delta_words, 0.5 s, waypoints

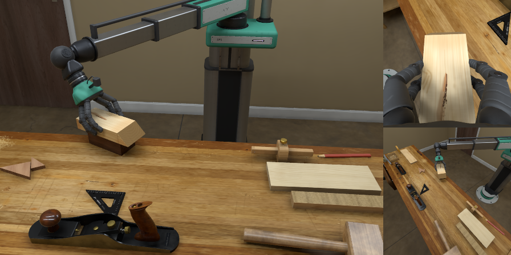R -272 605 1000, 53 78 -32, -52 0 -85, 82, tips 18 -51 147, 18 47 147, -18 47 147, -18 -51 146. Camera 685, 0 53 85, 100 0 0

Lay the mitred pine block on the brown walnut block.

R down 10 open 2t500498500i500502500m500502500r500498500
